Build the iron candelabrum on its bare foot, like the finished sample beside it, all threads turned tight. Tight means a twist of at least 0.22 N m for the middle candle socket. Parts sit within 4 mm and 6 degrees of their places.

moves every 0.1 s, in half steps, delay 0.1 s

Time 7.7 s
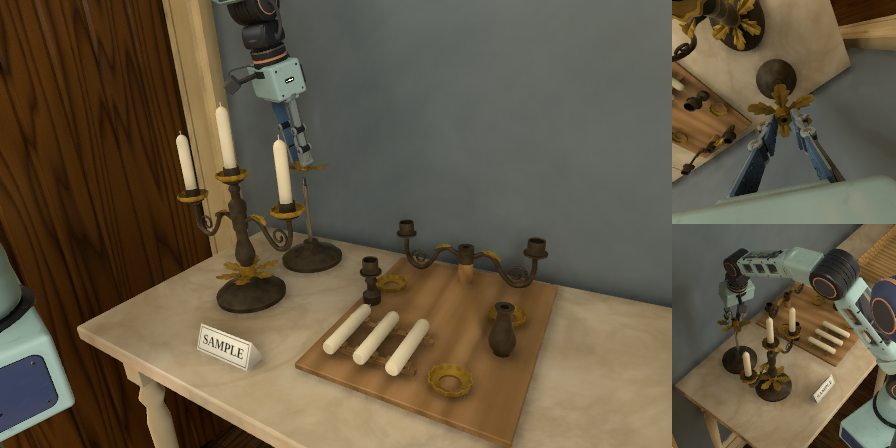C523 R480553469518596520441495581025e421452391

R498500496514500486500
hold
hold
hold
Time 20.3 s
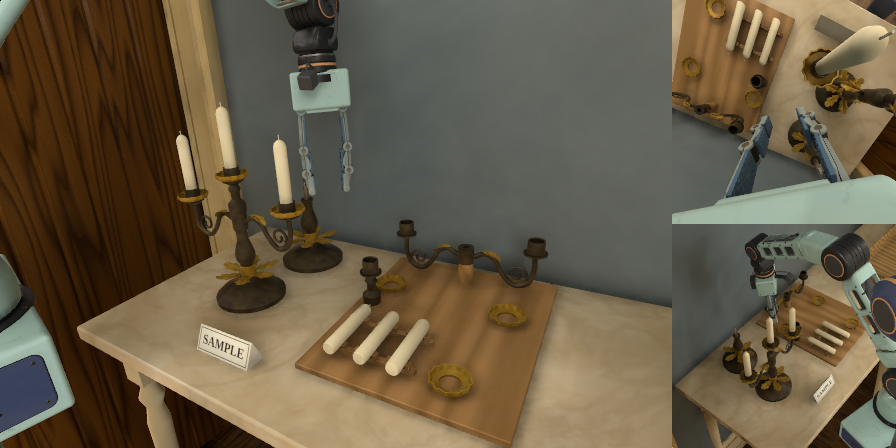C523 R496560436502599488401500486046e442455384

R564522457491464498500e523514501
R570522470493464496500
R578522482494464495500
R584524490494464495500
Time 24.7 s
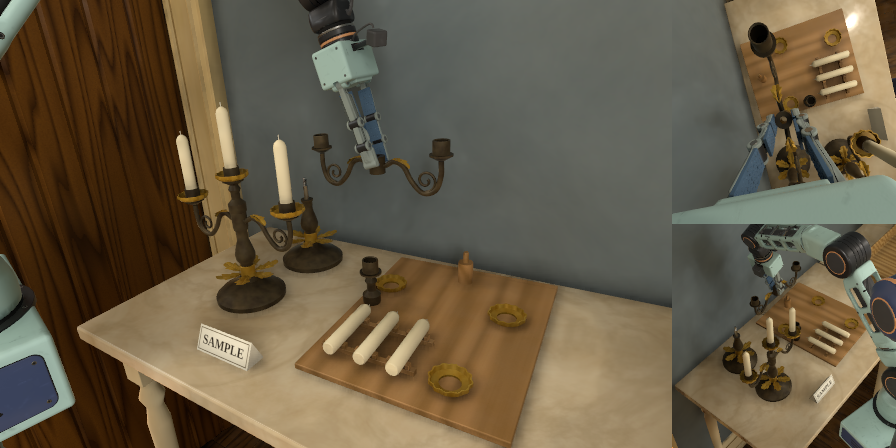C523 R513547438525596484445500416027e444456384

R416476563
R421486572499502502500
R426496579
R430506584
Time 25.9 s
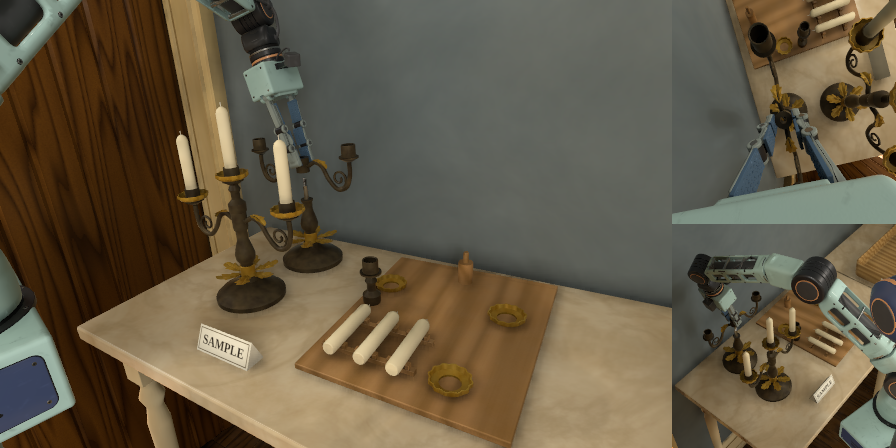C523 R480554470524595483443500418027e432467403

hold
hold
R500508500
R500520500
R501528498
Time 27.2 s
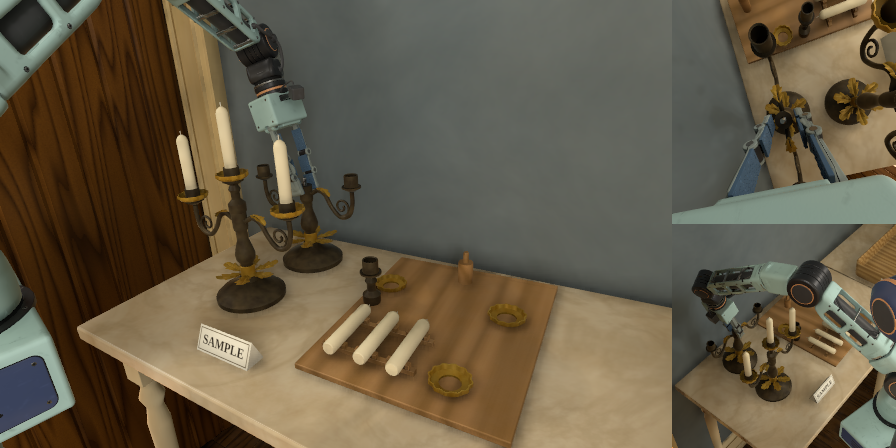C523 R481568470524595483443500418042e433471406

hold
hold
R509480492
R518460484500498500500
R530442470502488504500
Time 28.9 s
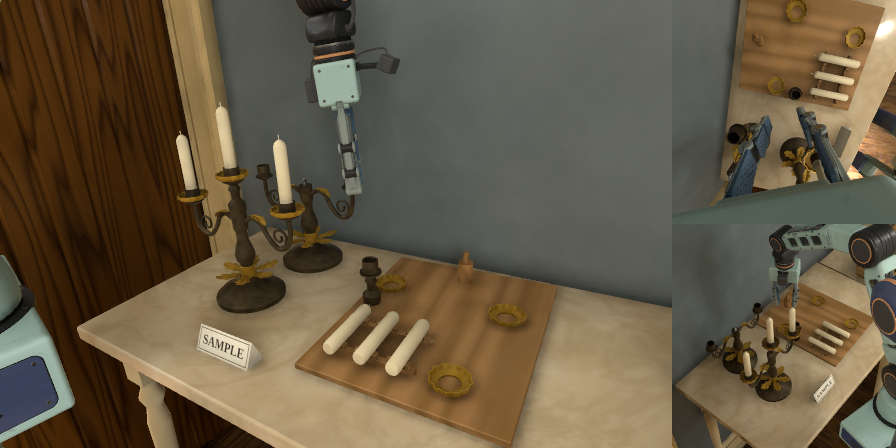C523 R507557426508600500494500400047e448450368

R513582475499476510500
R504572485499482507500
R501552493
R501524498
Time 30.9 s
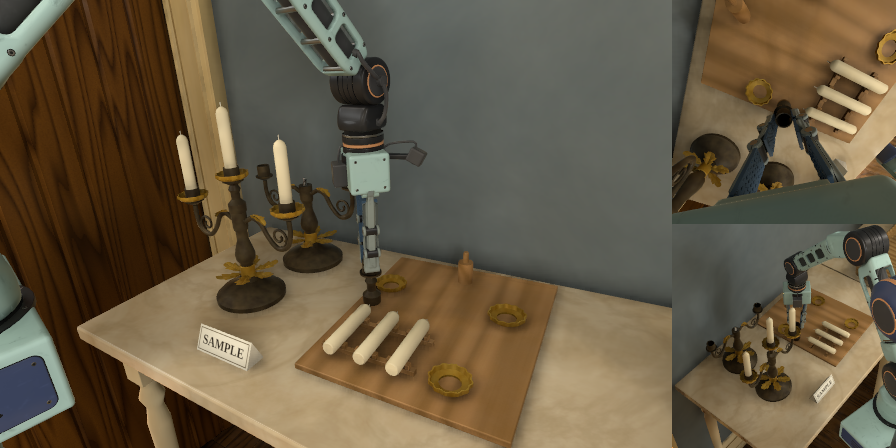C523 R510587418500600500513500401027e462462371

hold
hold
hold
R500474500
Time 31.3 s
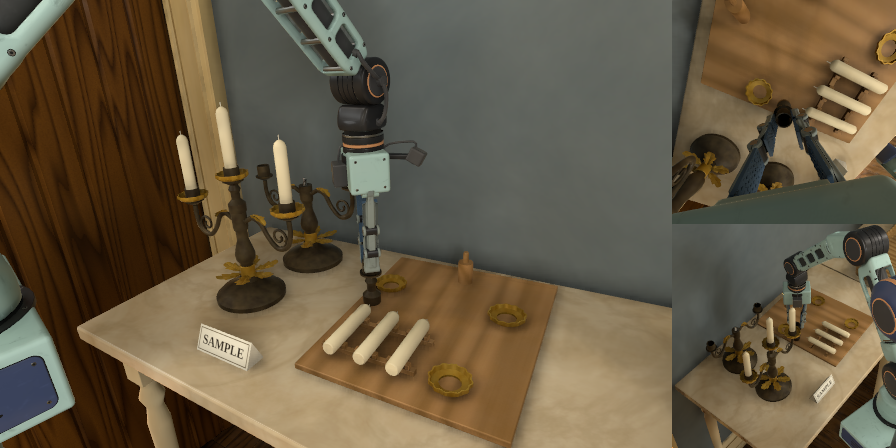C523 R511587418500600500513500401027e462462371

R500444500
R500416503500498500500
R498398506
R492392516500496500500
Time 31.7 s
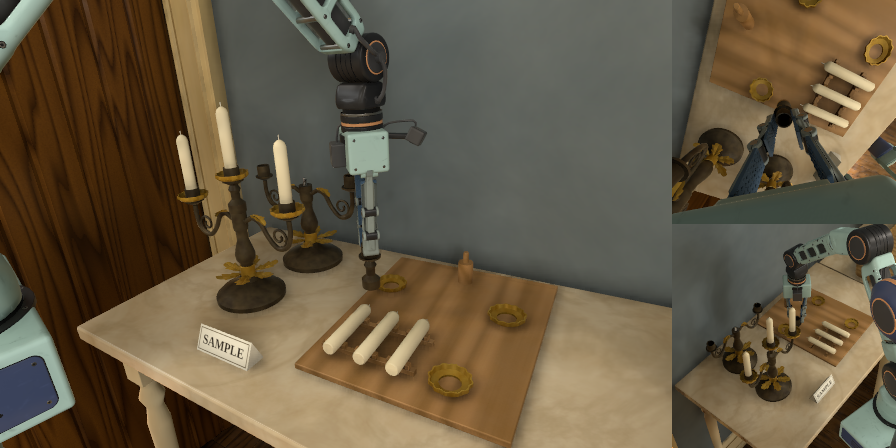C523 R511577418500600500514500401027e459457368

R484394528500494500500
R476404545500494500500
R468412557500496500500
R461424566500496500500
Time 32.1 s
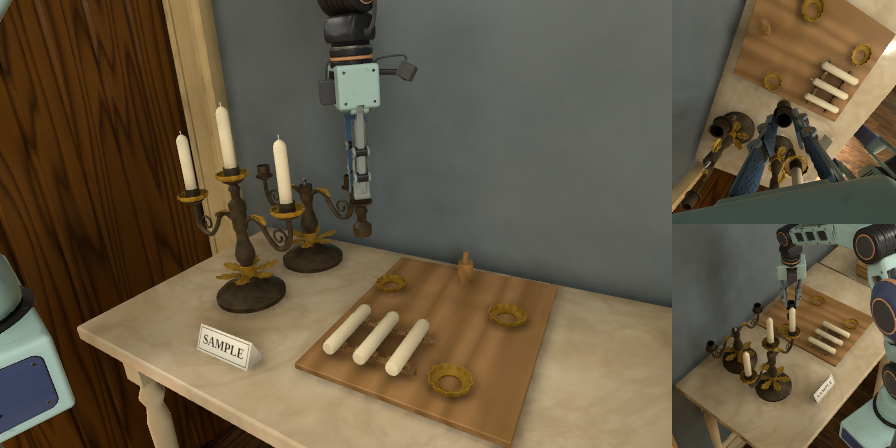C523 R507554424500600500517500401027e451451366

R457430576500494500500
R453444581500494500500
R452454585502496501500
R448468590502496501500
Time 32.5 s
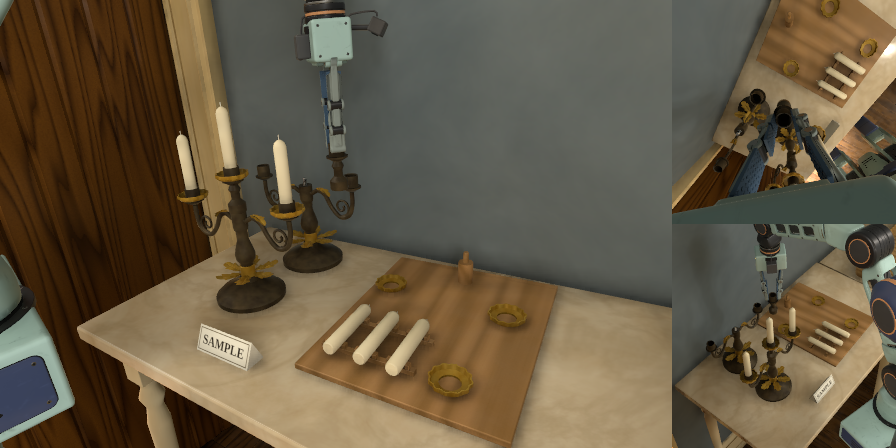C523 R498539440500600499521499402027e447451371

R447484591500494500500
R446502593500494500500
R448514587
R463526563503498500500
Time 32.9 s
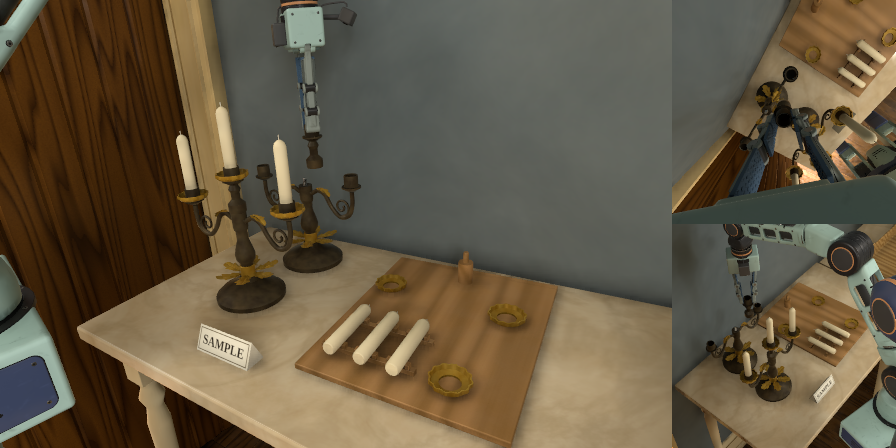C523 R487535460500600499524499403027e446457383

R478528536503496500500
R490518515
hold
hold
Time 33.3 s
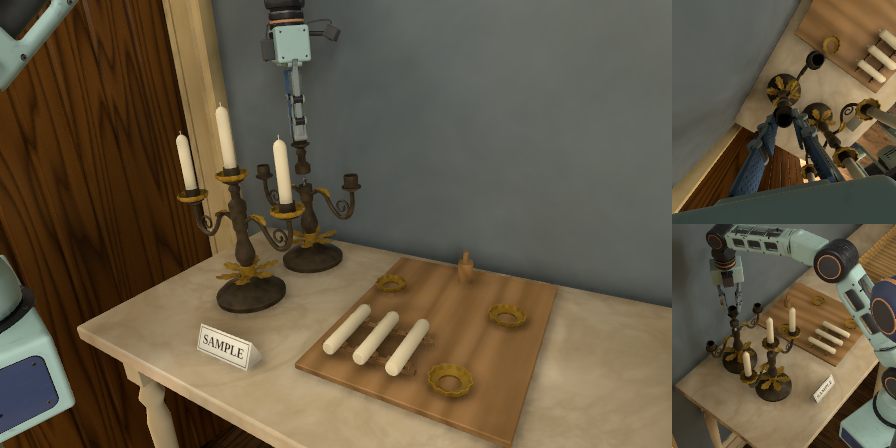C523 R481541470500600500526500404027e446462390

hold
hold
R501504498
R501508498
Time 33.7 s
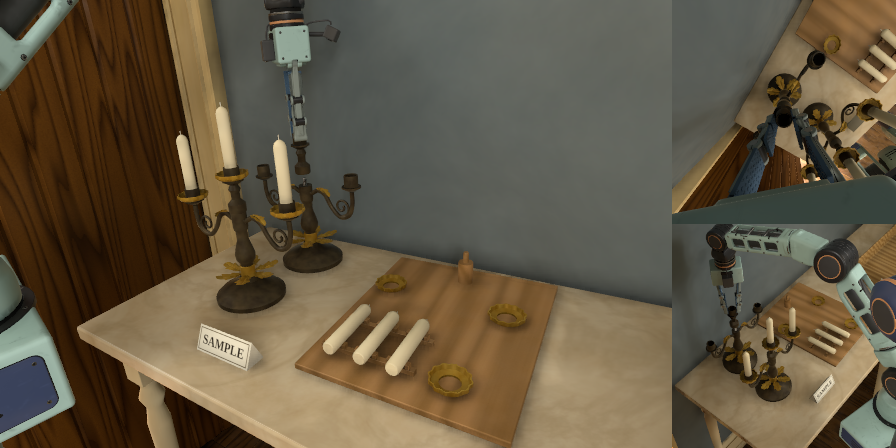C523 R481541470500600500526500404027e446462390

R501510498
R501510498
R501510498
R501510498
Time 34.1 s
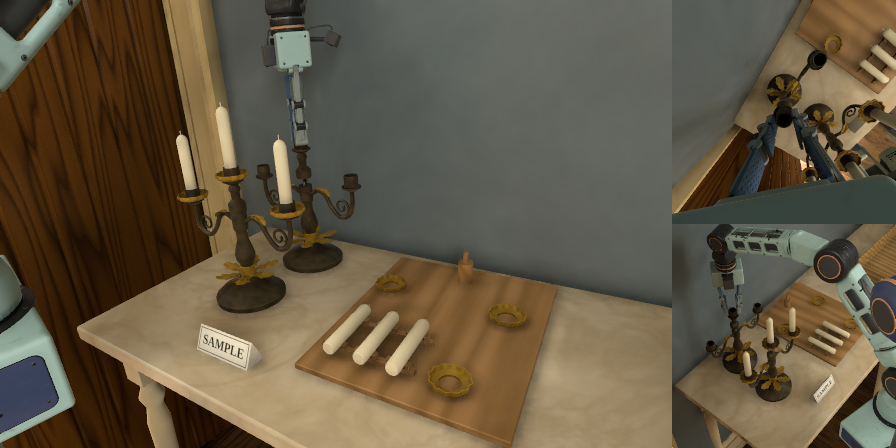C523 R481543469500600500526500404027e446462390

R501510498
R500510500
R500506500
hold
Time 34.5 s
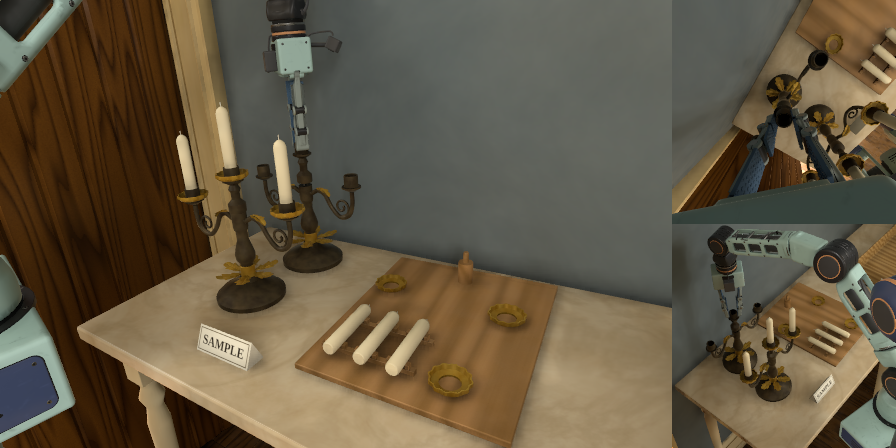C523 R482545469500600500526500404027e446462390

hold
R500500500500542500500
R500500500500584500500
R500500500500602500500
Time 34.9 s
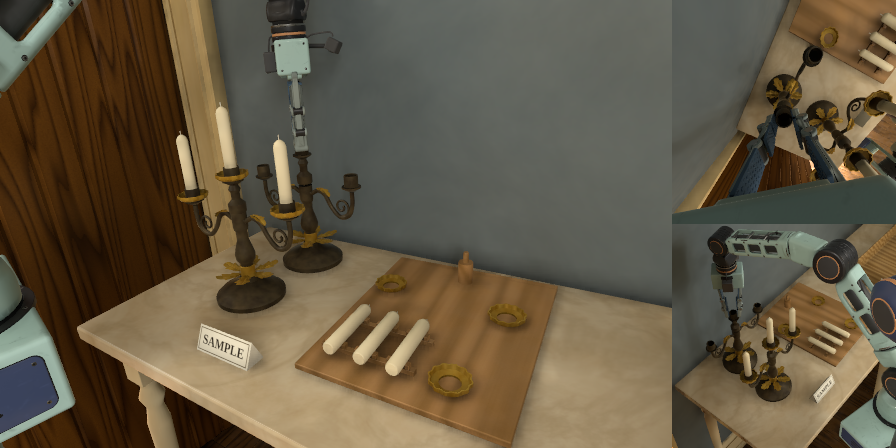C523 R481546469500600500506500400027e446462390

R501500498500602500500
R501500498500602500500
R501500498500602500500
R501500498500602500500
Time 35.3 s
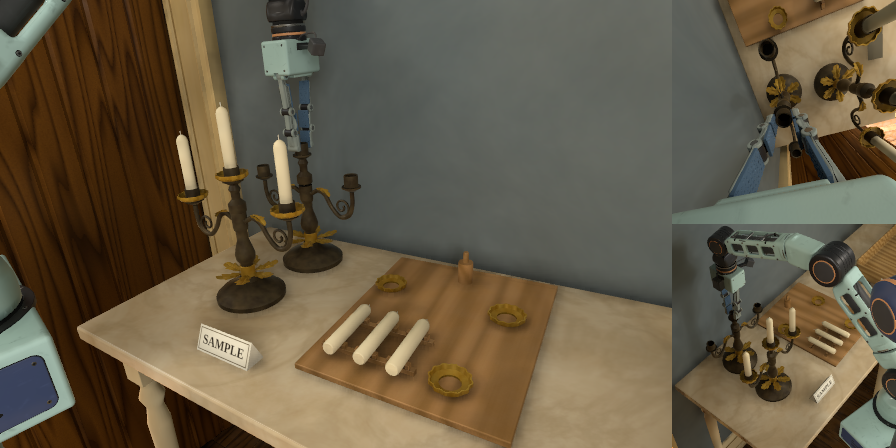C523 R481546469500600500435500424027e442461392

R501500498500600500500
R501500498500602500500e477500515
R503500497500602500500
R503500497498600499500
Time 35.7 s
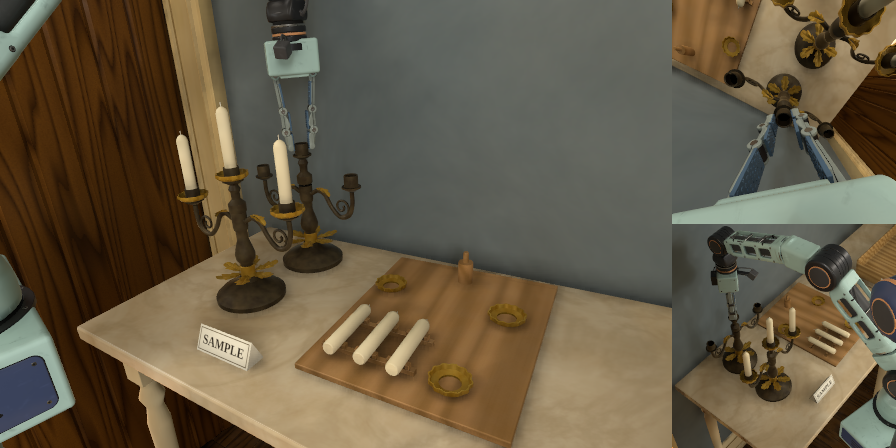C523 R481546470500600500401500489027e438461394

R503500497500602500500
R503500497500602500500
R503500497500602500500
R503500497499604502500
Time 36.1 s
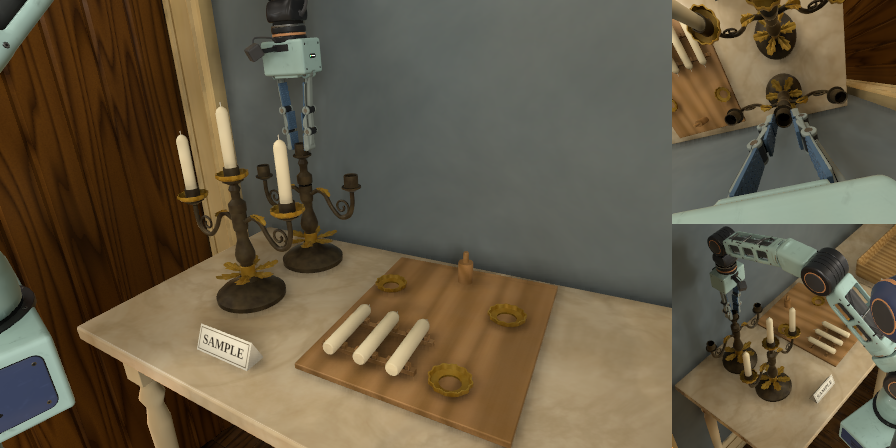C523 R482546470500600500415500553027e434461396

R503500497500602500500
R503498497500600500500
R503498497500600500500
R503498497500600500500
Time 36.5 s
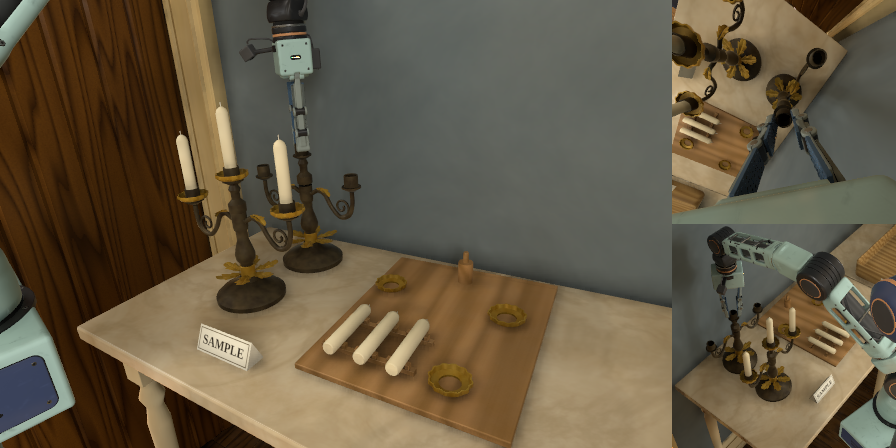C523 R482546469500600500485500599027e431462399

R503498497500602500500
R503498497500600500500
R503498497500602500500
R503498497500602500500
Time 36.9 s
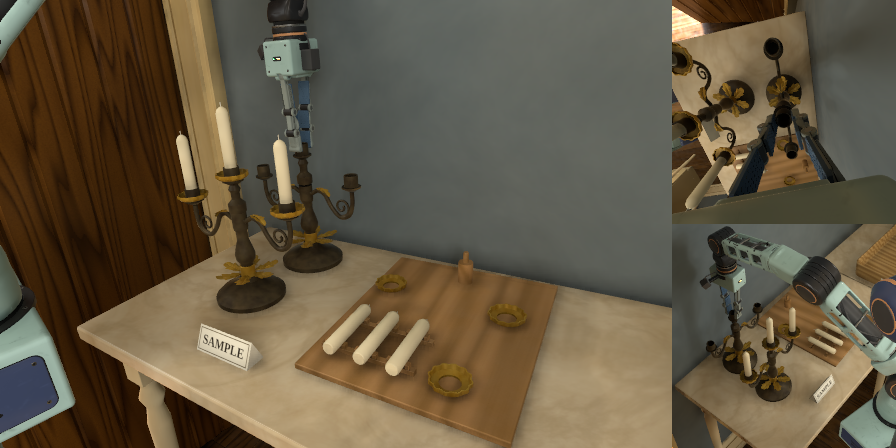C523 R481546469500600500557500582027e428463401

R503500497498596499510
R503500497498560499500
R501500498500522500500
R497500500500504500500
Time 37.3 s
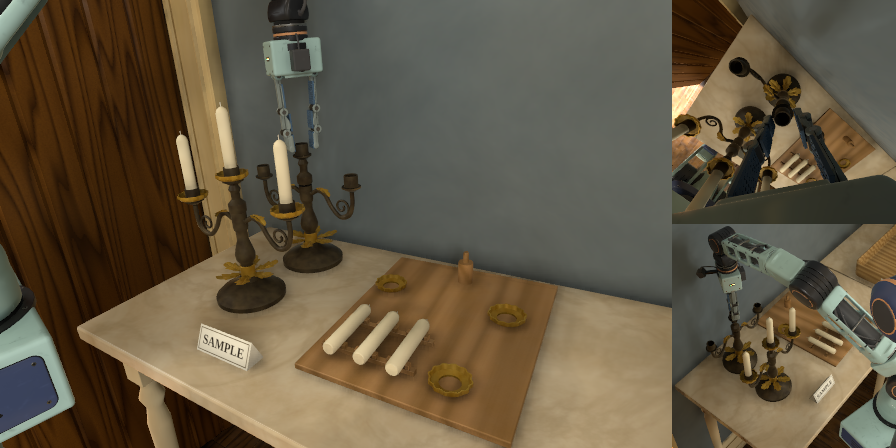C523 R482546469500600500592500539037e425464403

R499500502
hold
hold
hold
hold
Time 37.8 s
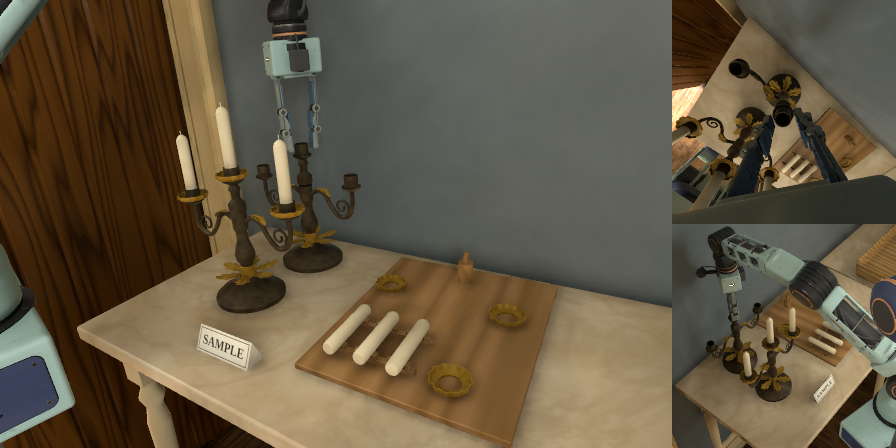C523 R482546469500600500592500539037e425464403

R500500500500454500500
R500500500500410500500e508494494
R500500500500394500500
R500502500500390500500
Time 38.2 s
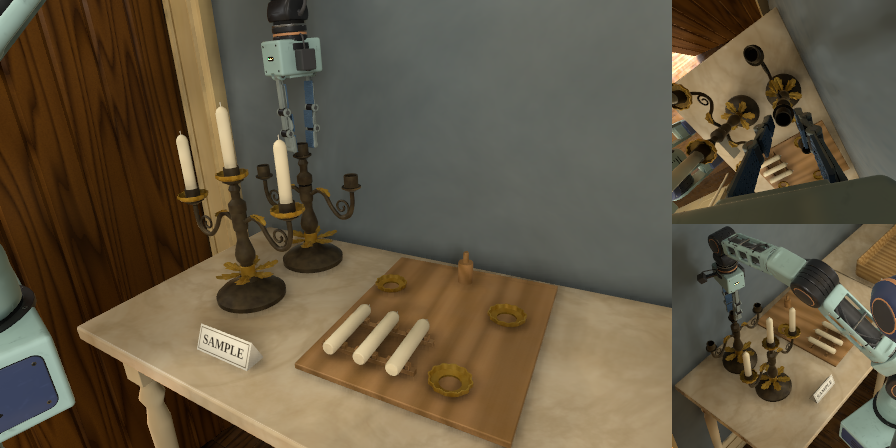C523 R482546469500600500568500574037e426464402

R500500500500394500500
R498498499500392500500
R497500500500392500500
R499502502500392500500
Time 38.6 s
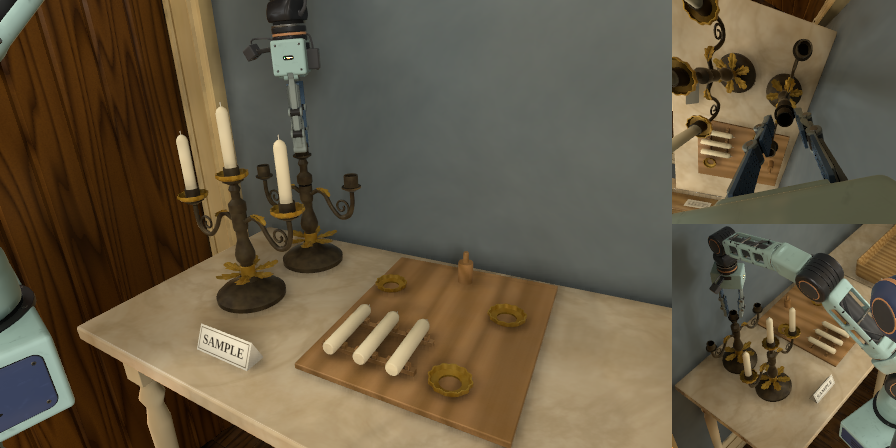C523 R481546469500600500494500600037e429462399

R502500501498390499500
R500498500498390499500
R497500500499392502500
R500500500499392502500
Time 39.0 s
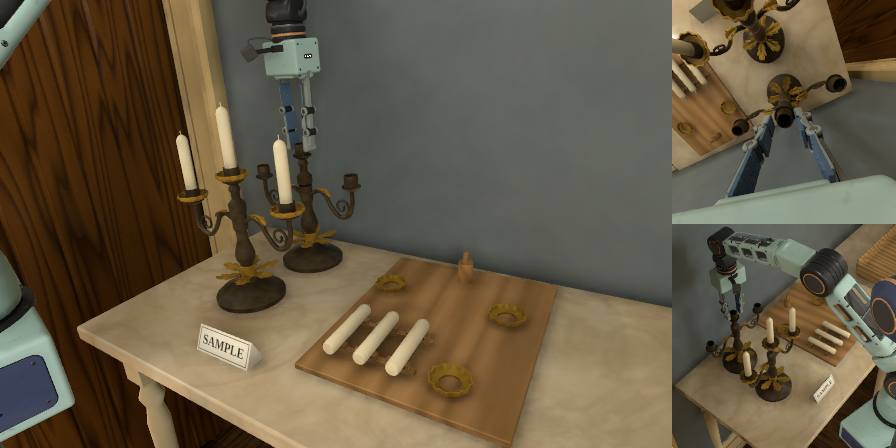C523 R481546469501600500423501563037e433461397

R500500500500394500500
R499500502500392500500
R500500500500392500500
R500502500500390500500
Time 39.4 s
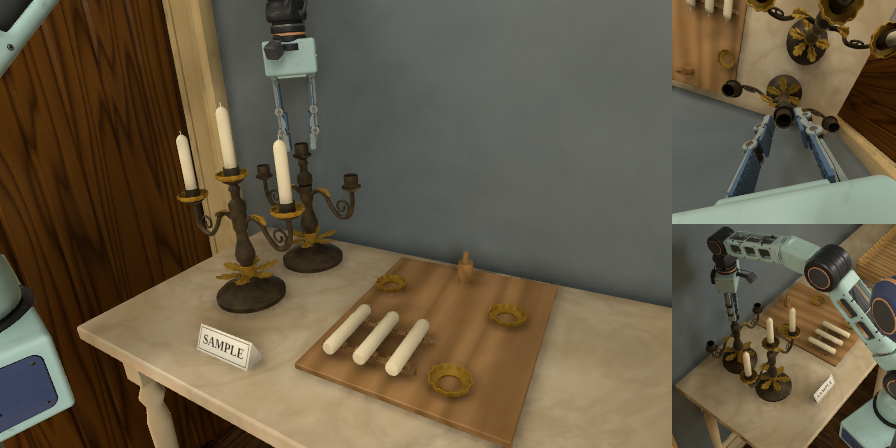C523 R481546469500600500401500488037e437461395

R500500500500392500500
R498500499500392500500
R500502500500392500500e512502495
R500500500500392500500
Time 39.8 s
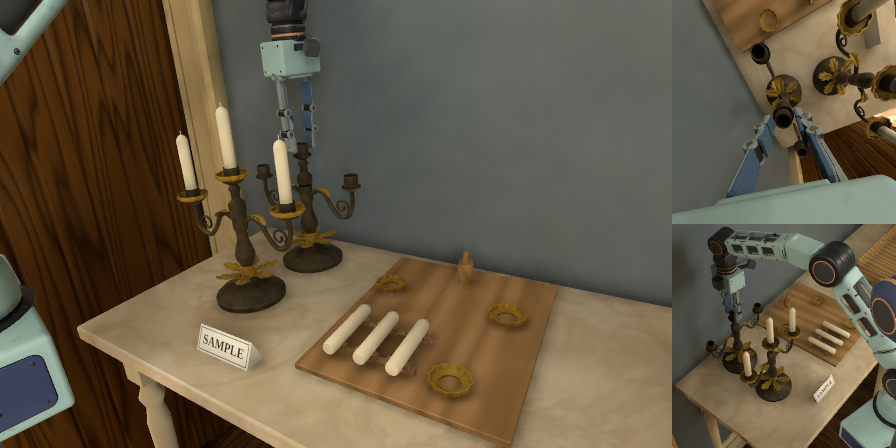C523 R481546469500600500441500419037e442461392

R499500502500394500500
R500500500500394500463
R500500500500390500500
R499500502500400500500
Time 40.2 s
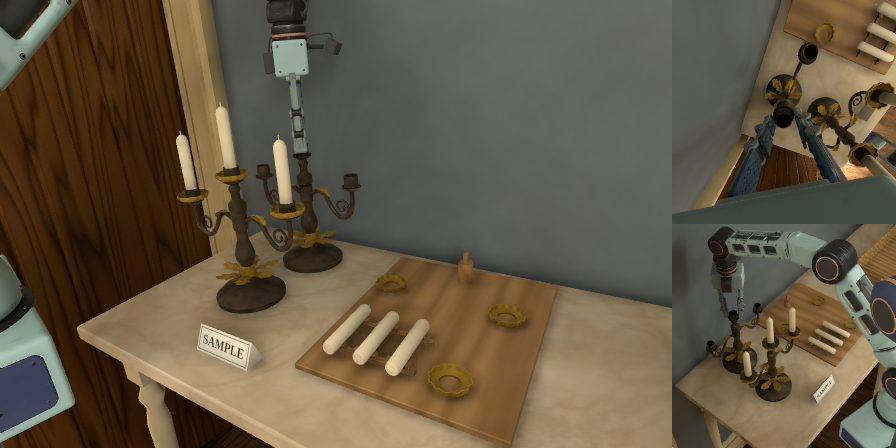C523 R481546469500600500517500401030e445462391

R498500499500438500500
R500500500500476500500
hold
hold
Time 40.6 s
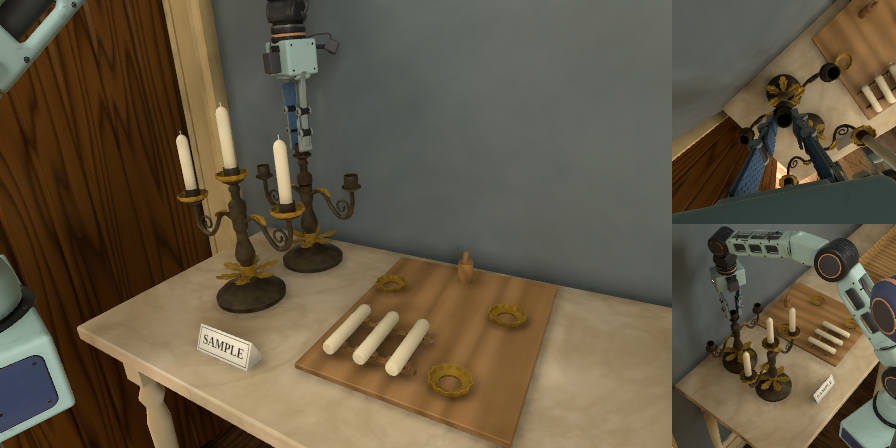C523 R482546469500600500553500415026e447462390

R500500500500546500500
R500500500500590500500
R500500500500606500500
R500500500500608500500
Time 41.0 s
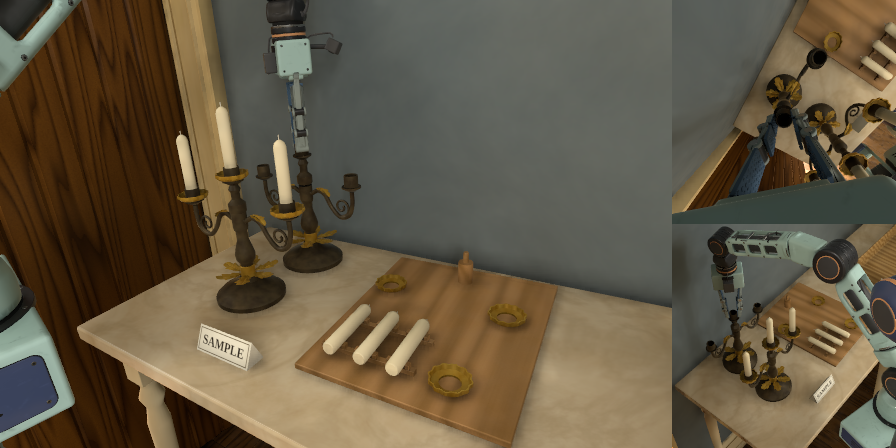C523 R481546469500600500523500403026e446462390

R500500500500608500500
R500500500500610500500
R501500498500608500500
R500500497500606500500
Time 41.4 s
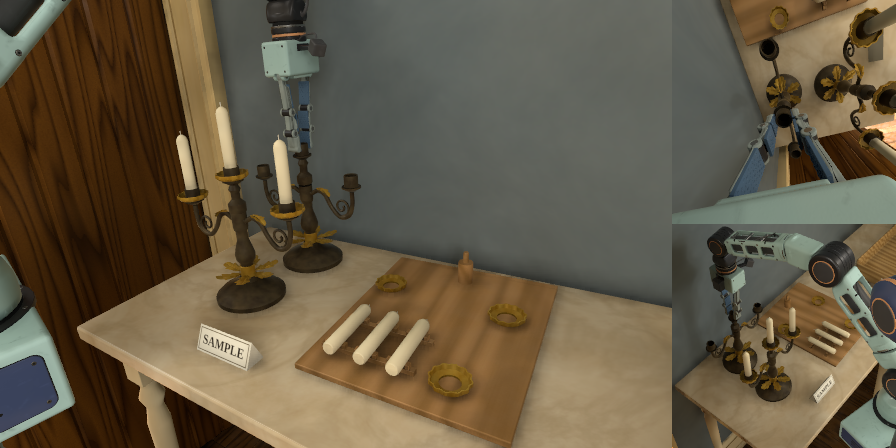C523 R481546470500600500436500423026e442461392

R500500497500608500500
R500500497500608500500
R500500497500606500500
R500500497500608500500
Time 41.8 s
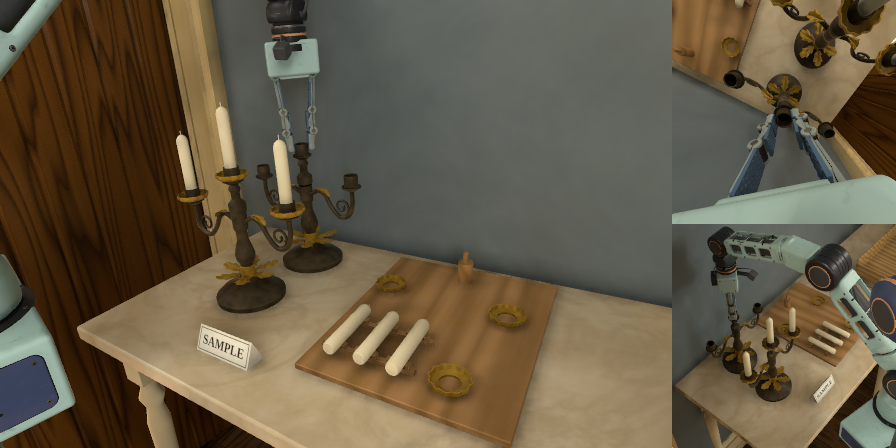C523 R481546470500600500400500492026e438461394

R500500497500608500500
R500500497499608502500
R500500497499610502500
R500500497500608500500
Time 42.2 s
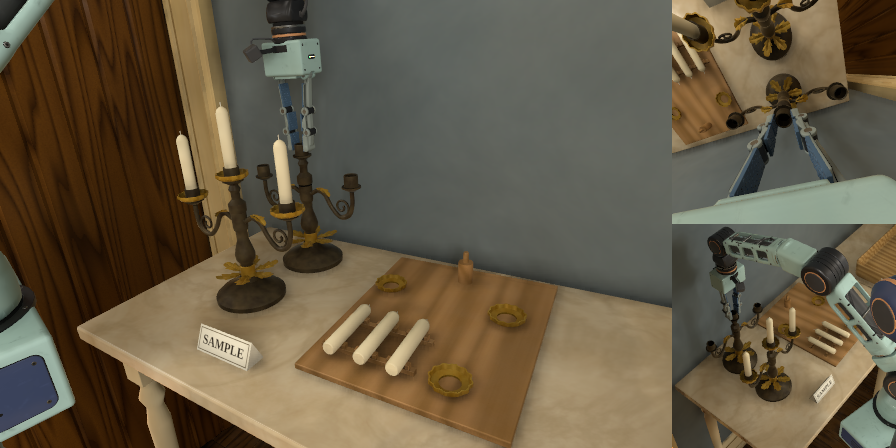C523 R482546470500600500426500567026e434461396

R500500497500608500500
R500500497500608500500e476506516
R498500499500610500500
R498500499500608500500
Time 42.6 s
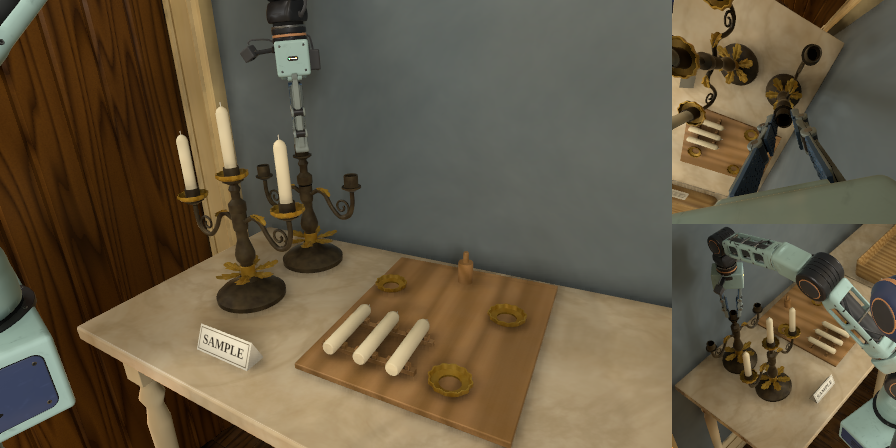C523 R482546469500600500497500600026e430462399

R498500499500608500500
R498500499500610500500
R500500500500606500500
R500498500500600500511
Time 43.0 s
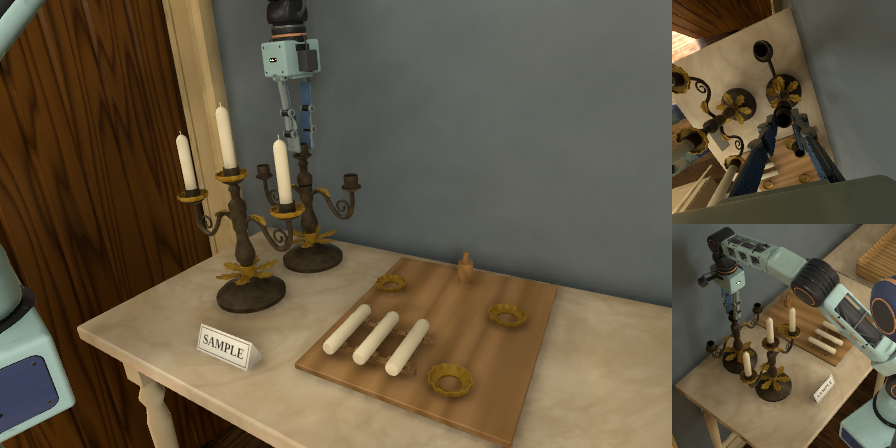C523 R481546469500600500571500571026e426464402

R500498500501564498500
R500500500500524500500
R501500498500504500500
hold
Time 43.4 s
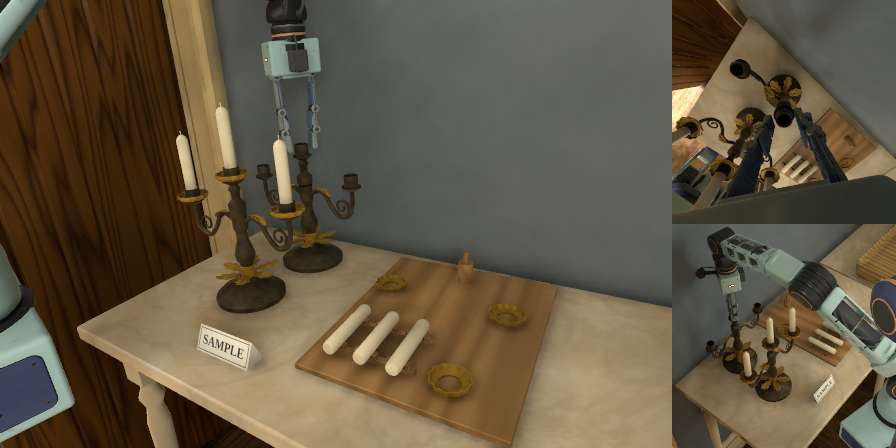C523 R481546469500600500592500539037e424464403

R500500500
hold
R500500500500492500500
R500500500500454500500
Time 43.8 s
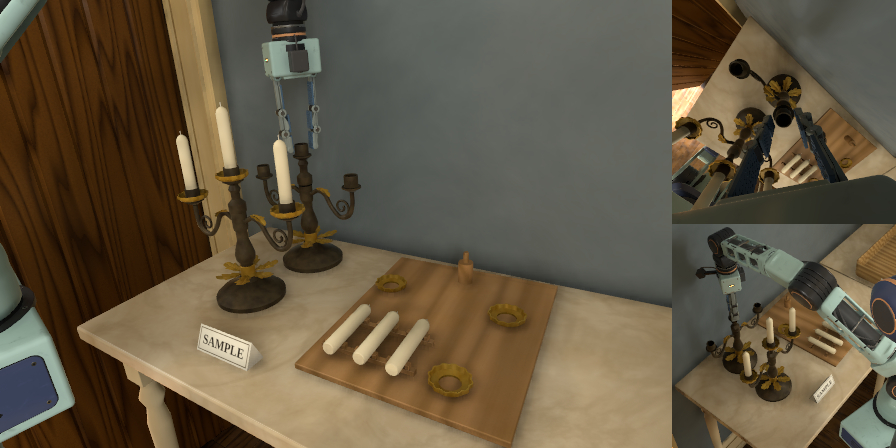C523 R481546469500600500592500539037e424464403

R500500500500414500500
R500500500500398500500
R500500500498392499500
R500500500498390499500
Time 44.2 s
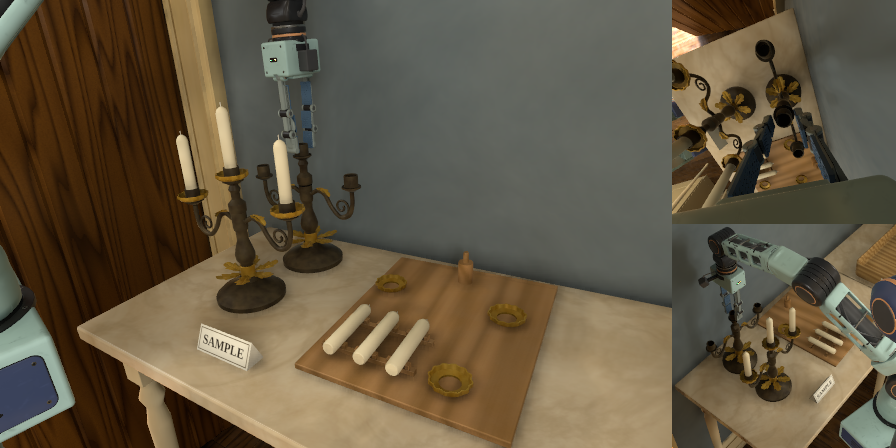C523 R481546469500600500552500586037e427463401

R500500500499392502500
R500500500499394502500
R500500500500392500500
R499500502500390500500
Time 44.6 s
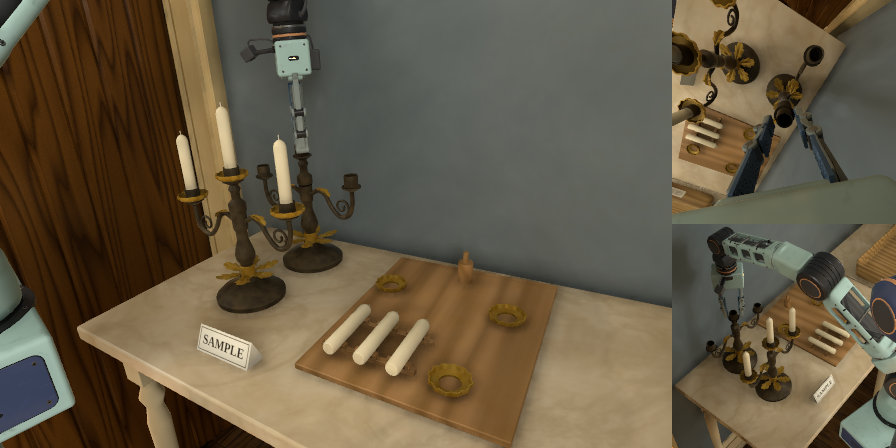C523 R481546469500600500474500597037e431462399

R500500500500392500500e511498493
R500502500500390500500
R497500500500394500500
R500500500500390500500
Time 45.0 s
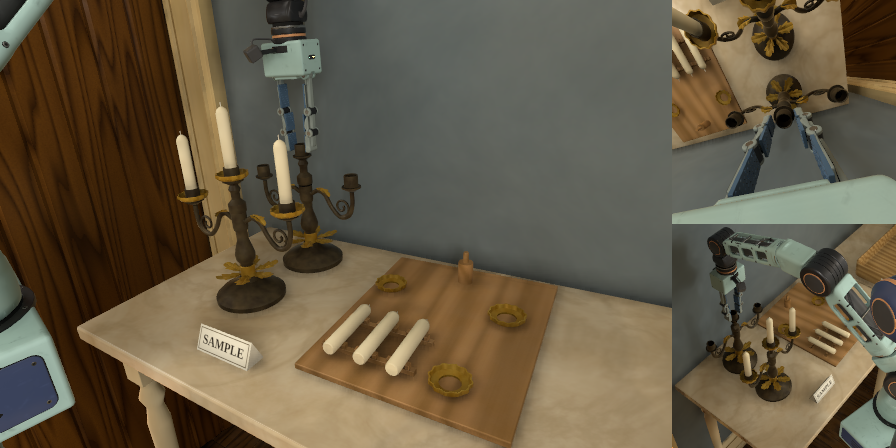C523 R481546469500600500412500547037e434461397

R500500500500392500500
R500500500498394499500
R500500500498394499500
R499500502499394502500
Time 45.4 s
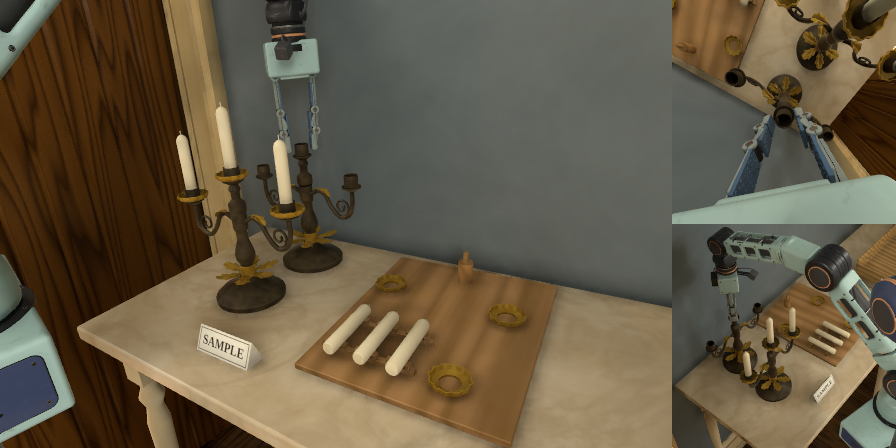C523 R481546469501600500405501468037e438461394

R499500502499392502500
R500500500500392500500
R500500500500390500500
R500500500500392500500
